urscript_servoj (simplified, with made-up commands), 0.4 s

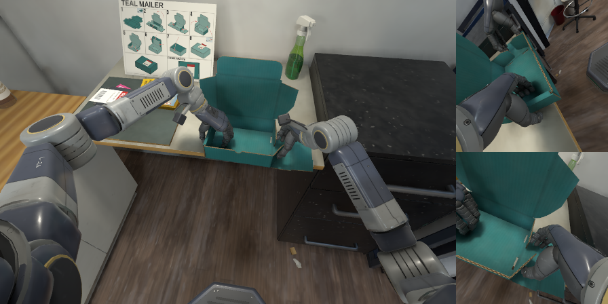R joints 34 41 -59 92 30 -71 43, 567 -95 943, 1 34 -94, 100 -5 -1, 59, tips 14 9 124, 21 83 125, 4 83 125, -12 84 122, -26 83 111. L joints 28 75 -85 54 104 -72 -69, 576 122 921, 0 11 -99, -3 99 11, 51, tips 15 -13 124, 21 -80 125, 4 -80 125, -12 -81 121, -28 -83 109. Torso joints 621. Base. Head 8 52. Camera 106 8 1475, 61 9 -79, 14 -99 0
right: servoj([0.5990, 0.7197, -1.0339, 1.6095, 0.5153, -1.2444, 0.7424])
right: rq_move(99)
right: set_thumb([0.014, 0.009, 0.124])
right: set_index([0.021, 0.083, 0.125])
right: set_middle([0.004, 0.083, 0.125])
right: set_ring([-0.012, 0.084, 0.122])
right: set_little([-0.026, 0.083, 0.111])
left: servoj([0.4869, 1.3067, -1.4906, 0.9391, 1.8084, -1.2486, -1.1965])
left: rq_move(118)
left: set_thumb([0.015, -0.013, 0.124])
left: set_index([0.021, -0.080, 0.125])
left: set_middle([0.004, -0.080, 0.125])
left: set_ring([-0.012, -0.081, 0.121])
left: set_little([-0.028, -0.083, 0.109])
set_torso([0.621])
set_base([0.000, 0.000, 0.0000])
set_head([0.1389, 0.9060])

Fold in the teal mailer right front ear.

right: servoj([0.4189, 0.7811, -1.0116, 1.5284, 0.5151, -1.2997, 0.8773])
right: rq_move(103)
right: set_thumb([0.015, 0.010, 0.124])
right: set_little([-0.028, 0.086, 0.109])
left: servoj([0.4790, 1.3005, -1.5127, 0.9295, 1.7847, -1.2444, -1.1966])
left: set_thumb([0.015, -0.014, 0.125])
left: set_index([0.022, -0.079, 0.126])
left: set_middle([0.005, -0.081, 0.125])
left: set_little([-0.027, -0.082, 0.109])
set_base([0.000, 0.000, 0.0002])
set_head([0.1373, 0.9060])
